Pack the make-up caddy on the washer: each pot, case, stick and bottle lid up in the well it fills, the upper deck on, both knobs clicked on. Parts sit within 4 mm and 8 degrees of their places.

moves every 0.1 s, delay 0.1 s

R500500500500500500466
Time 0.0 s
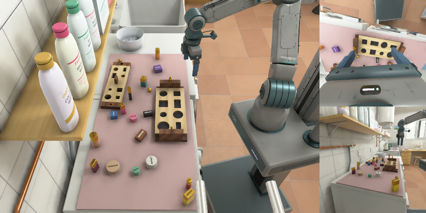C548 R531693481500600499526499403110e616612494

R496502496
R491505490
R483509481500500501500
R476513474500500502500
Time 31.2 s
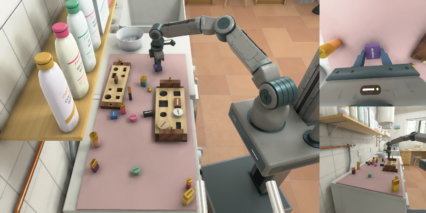C548 R492749546501600499529498404043e573666519

R504470465500504500500
R505475456500505500500
R505481451499506500500
R506487449499506500500e506471489
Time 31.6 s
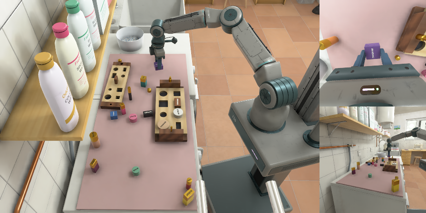C548 R494737534500600499524499403043e577654517

R506490449499506500500
R506493448500506500500
R505495448500506500500
R505496448499506499500
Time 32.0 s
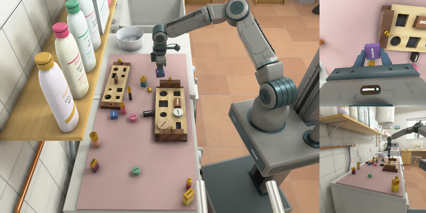C548 R496733513500600499515499401043e580643512

R506496448499506499500
R506499449500505500500
R506503450500505500500
R505510454499505500500
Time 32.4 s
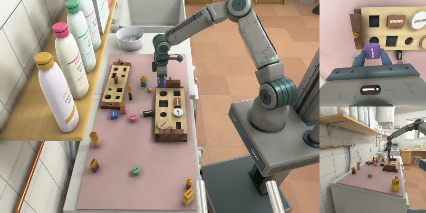C548 R499731492500600500507500400043e578635506

R504516461499505500500
R503521475
R501521487
R500517496
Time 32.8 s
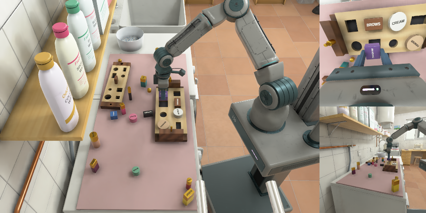C548 R501737476501600499501499400043e573633502

R500511500
R500505500
R500502500
R500501500
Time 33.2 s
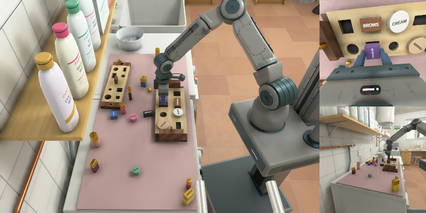C548 R501742475500600499501499400043e571636503

hold
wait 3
R500501500500501500500
R501503499
R501505499
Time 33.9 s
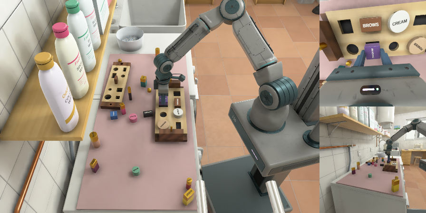C548 R501743475500600499501499400043e571636503

R500505500
R500505500
R500505500
R500505500
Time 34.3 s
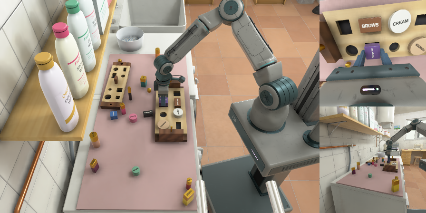C548 R501745475500600499500499400043e570637503

R500505500
R500505500
R500505500
R500504500
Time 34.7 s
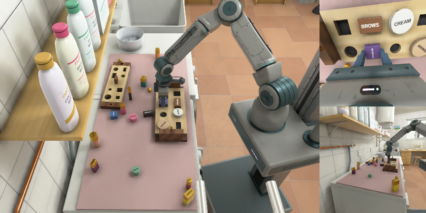C548 R501747475500600499500499400043e569638503

hold
hold
hold
R500500500500500500511
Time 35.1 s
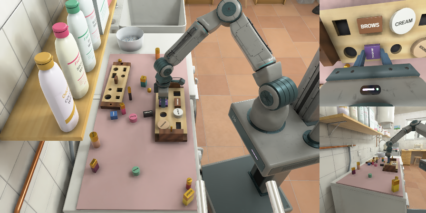C548 R501748475500600499500499400043e568639503

hold
hold
hold
R500495499
R499486499
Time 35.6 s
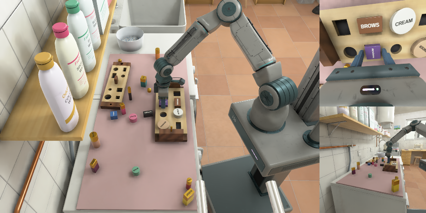C548 R501748475500600499500499400054e568639503

R492480494500498500500
R480480487500494500500
R470487480500491500500
R465497475500490499500
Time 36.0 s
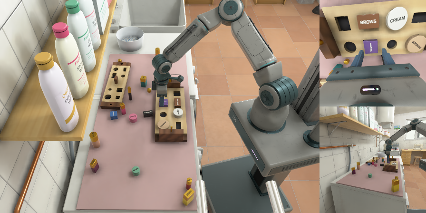C548 R498742473500600499504499400054e568637502

R468505476500491500500
R473509481500493500500
R482509488500495500500
R490507493500497500500
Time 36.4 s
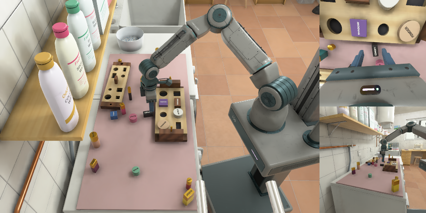C548 R485742463501600499516499401054e556643497

R496506497
hold
R500502500
hold
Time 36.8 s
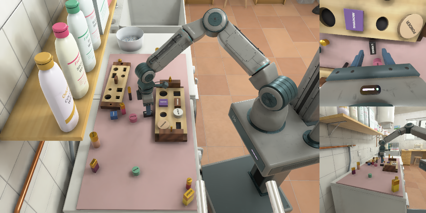C548 R482745462501600499519499402054e553646496

hold
hold
R500504500500500500488
R501510500
R501515500
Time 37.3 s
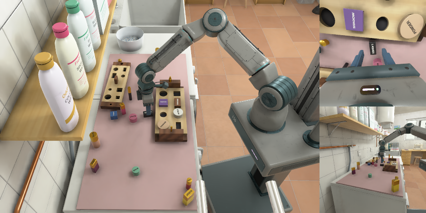C548 R482746462501600499519499402049e553646496

R500516500
R500513500
R500509500
R500505500
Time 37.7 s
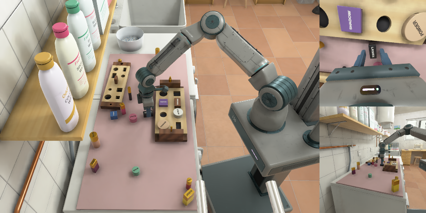C548 R482752461501600499519499402042e551650496

R500503500
hold
hold
hold
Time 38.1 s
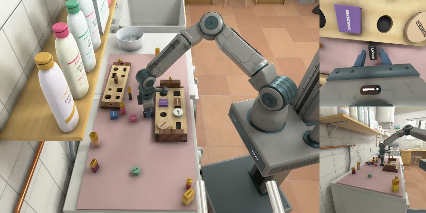C548 R482753462501600499519499402042e551650496

R500499500500500500473
hold
hold
hold
R500498500
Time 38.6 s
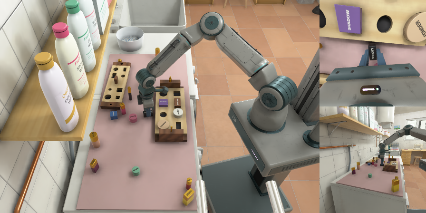C548 R482753462501600499519499402021e551650497

R500492500500500500492
R501484500500499500500
R503475499500497500500e508483497
R507471496500493500500
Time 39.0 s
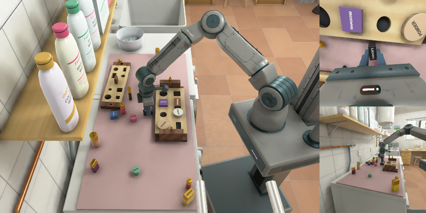C548 R483749462501600499519499402021e552649496

R511471492500488500500
R515477490500484500500
R516484490500482500500
R517491490500482500500
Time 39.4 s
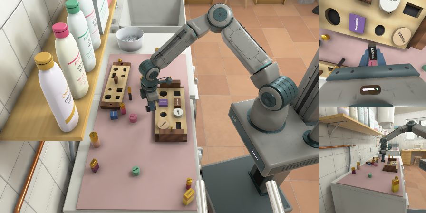C548 R487738459501600499537499407021e557641496

R518495490500482499500
R518498489500481499500
R517499489500481500500
R517501489500481500500
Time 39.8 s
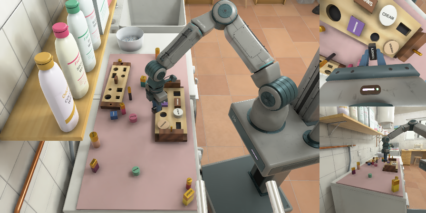C548 R494736454501600499560499420021e561638497

R518500489500481500500
R518501489500481499500
R518501490500481499500
R517501489499481500500
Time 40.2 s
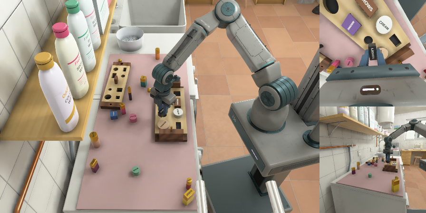C548 R502736450501600500579499439021e564637499

R517501489499481500500
R518500489500481500500
R518501489500482500500
R517501489500482500500
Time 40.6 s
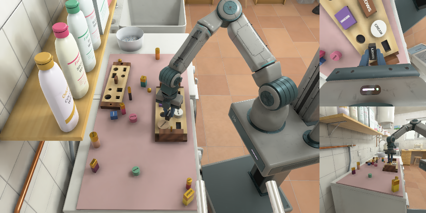C548 R509736446501600500593499463021e566637500

R517501489500481500500
R517501490500482500500
R516502491500483500500
R513505492500486500500
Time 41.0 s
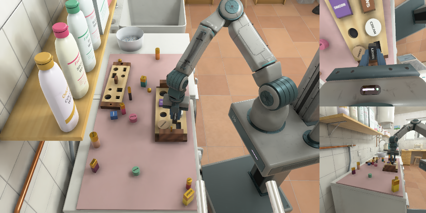C548 R516737442500600500599500488021e567637501

R509511494500490499500
R505513496500494499500
R502512499
R501508500
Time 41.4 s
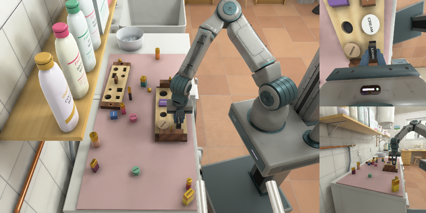C548 R519741439501600500600499501021e566639502

hold
R500502500
hold
hold
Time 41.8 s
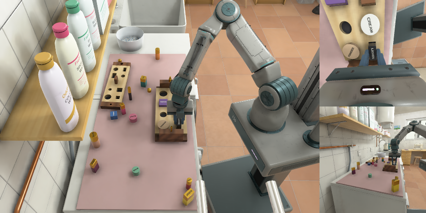C548 R519743440501600500600499501021e565640502

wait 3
R500501500500500501500
R500503500
R500505500500500501500
R500506499
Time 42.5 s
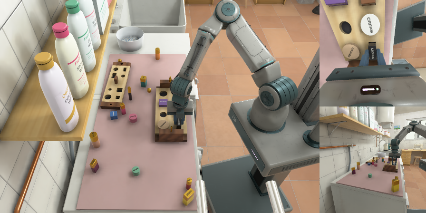C548 R519743440500600500600500501021e565640502

R500506499
R500506500
R500506501
R500506501
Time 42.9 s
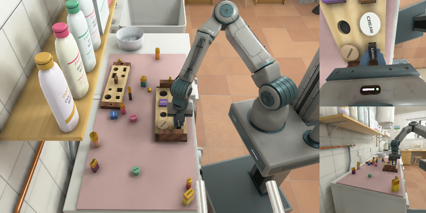C548 R519746439500600500600500501021e563641502

R500504500
hold
hold
hold
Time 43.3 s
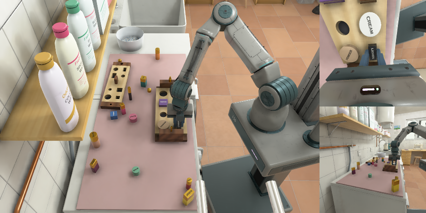C548 R519747439500600500600500501021e563642502

R500500500500500500538
hold
hold
hold
R499496500
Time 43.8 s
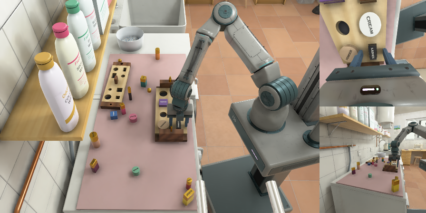C548 R519747439500600500600500501059e563642502

R497487501500501500500
R489481503500504500500
R477480507500508500500
R464485510500513500500
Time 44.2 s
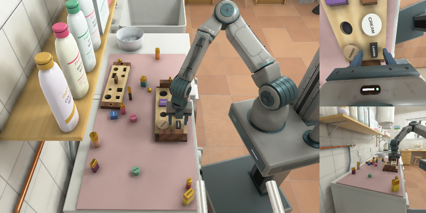C548 R517743440500600500600500498059e564640502

R454491513500516500500
R450498514500517500500
R449502514500518500500
R449504514500518500500
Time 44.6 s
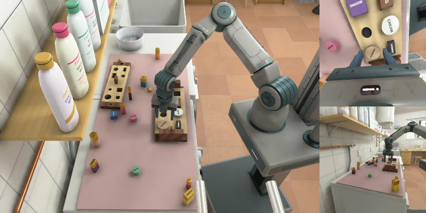C548 R500739445500600500598500478059e559643499

R449504515500518500500
R450504515500517501500
R454504513500516501500
R461504511501514501500
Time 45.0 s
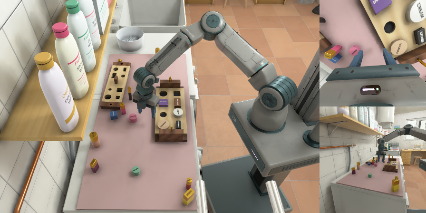C548 R479741451501600499589498454059e549650495

R469505509501511500500
R479506506500507500500
R488507503500504501500
R495505501
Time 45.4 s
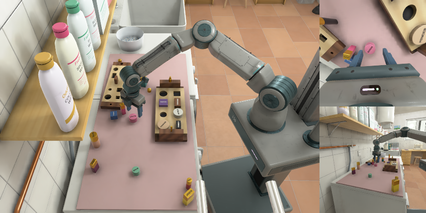C548 R466743454502600499580498440059e542657490

R499503500
hold
hold
hold
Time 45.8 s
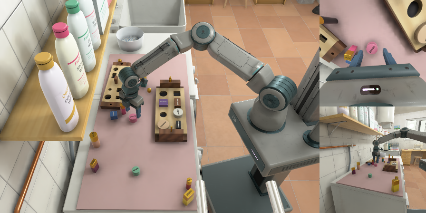C548 R465745455501600499579499439059e541658490

R499505500
R498510500
R498515500
R498516500
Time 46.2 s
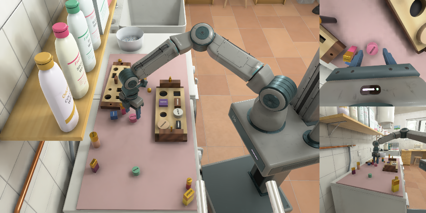C548 R465748455501600499579499439059e541659489

R499515500
R500510500
R500505500
R500503500
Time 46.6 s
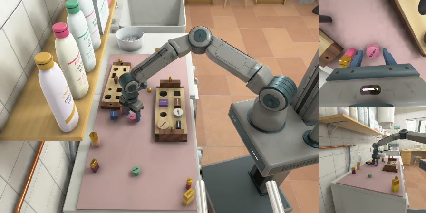C548 R464753455501600499579499439059e540662489

hold
hold
hold
R501499500500500500474
hold
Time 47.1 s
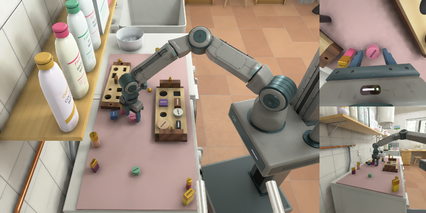C548 R464753455501600499579499439059e539663489

R500500500
hold
R500499500
R501495501500500500492
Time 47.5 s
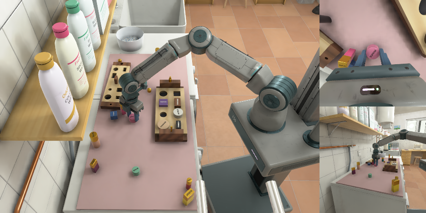C548 R464753455501600499579499439039e539663489

R503490503
R509485510500501500500
R518482519
R528482529500502500500
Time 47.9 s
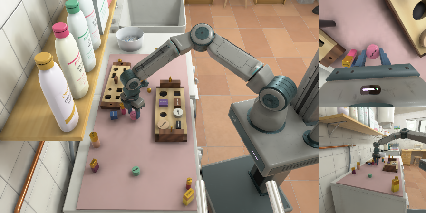C548 R467749457501600500579499439039e542660491

R535484536499502500500
R538485539499502499500
R539485540500502499500
R539486539500503499500
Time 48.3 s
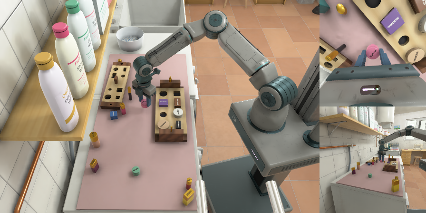C548 R480742472500600499577499437039e555652501

R539487538500503500500
R537491537500502500500
R533496534500502499500
R524505524
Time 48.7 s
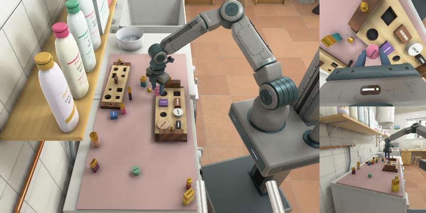C548 R496737488500600499575500434039e573645510

R514512515500501500500
R506514506
R503511502
R501506500
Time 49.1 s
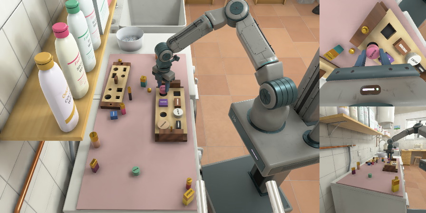C548 R501742493500600499574499433039e579645513

R500503500
hold
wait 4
R499501500
R499503500501500499500
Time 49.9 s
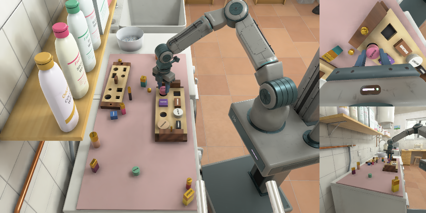C548 R501743493500600499574499433039e579646514

R499505500
R499505500
R500505500
R500505500
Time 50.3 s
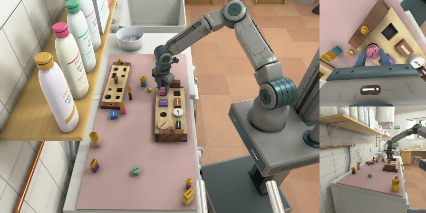C548 R501745493501600500574499433039e577647514

R500506500
R500506500
R500505500
R500505499
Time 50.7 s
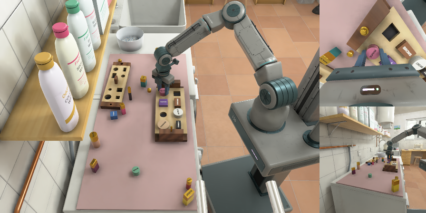C548 R501747493501600500574499433039e577648514

R500504500
hold
hold
R500500500500500499515
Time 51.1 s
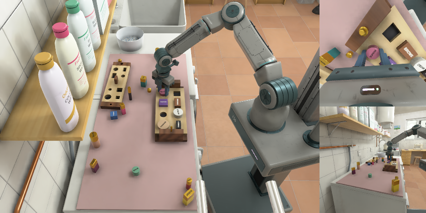C548 R501748493501600500574499433039e576649514

hold
hold
R501500500
R500499500
